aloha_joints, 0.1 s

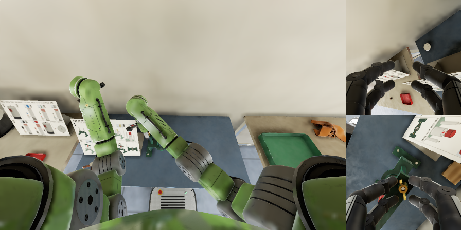R joints -46 2 78 25 48 -132 61, 418 148 260, 0 0 -100, 84 55 0, 17, tips 18 -17 147, 18 16 147, -18 16 147, -18 -16 147. L joints 20 -11 68 76 16 -112 64, 551 463 409, 45 55 -71, -38 -60 -71, 28, tips 18 22 147, 18 -22 147, -18 -22 147, -18 22 147. Torso joints 805. Base. Head 0 54. Camera 106 2 882, 58 0 -81, 0 -100 0
[0.344, -0.184, 1.182, 1.328, 0.273, -1.962, 1.111, 0.22, 0.018, 0.022, 0.147, 0.018, -0.022, 0.147, -0.018, -0.022, 0.147, -0.018, 0.022, 0.147, -0.799, 0.029, 1.367, 0.432, 0.843, -2.308, 1.065, 0.14, 0.018, -0.017, 0.147, 0.018, 0.016, 0.147, -0.018, 0.016, 0.147, -0.018, -0.016, 0.147, 0.805, 0.000, 0.000, 0.000, -0.001, 0.950]

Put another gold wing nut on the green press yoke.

[0.344, -0.204, 1.176, 1.328, 0.256, -1.929, 1.103, 0.22, 0.018, 0.022, 0.147, 0.018, -0.022, 0.147, -0.018, -0.022, 0.147, -0.018, 0.022, 0.147, -0.795, 0.021, 1.374, 0.434, 0.844, -2.310, 1.067, 0.14, 0.019, -0.017, 0.146, 0.018, 0.016, 0.147, -0.018, 0.016, 0.147, -0.018, -0.016, 0.147, 0.815, 0.000, 0.000, 0.000, -0.001, 0.950]
